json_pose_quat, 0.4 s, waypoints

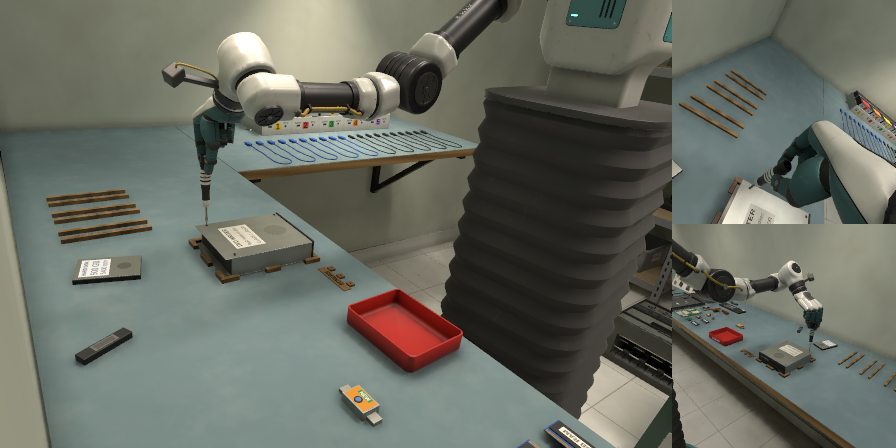R 557 -413 960, 4 -6 -100, -20 -98 6, 3, tips 16 34 124, 16 60 125, 7 44 64, -10 42 57, -20 38 54. Base. Camera 978 338 1226, -66 -64 -40, -72 68 9
{"arm": {"position": [0.557, -0.413, 0.960], "rotation": [0.030, 0.995, -0.097, 0.023], "gripper": 0.003, "thumb": [0.016, 0.034, 0.124], "index": [0.016, 0.060, 0.125], "middle": [0.007, 0.044, 0.064], "ring": [-0.010, 0.042, 0.057], "little": [-0.020, 0.038, 0.054]}, "base": [0.000, 0.000, 0.000]}

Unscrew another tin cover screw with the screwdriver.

{"arm": {"position": [0.554, -0.413, 0.953], "rotation": [0.024, 0.997, 0.072, 0.026], "gripper": 0.000, "thumb": [0.018, 0.062, 0.112], "index": [0.022, 0.031, 0.111], "little": [-0.020, 0.039, 0.054]}}
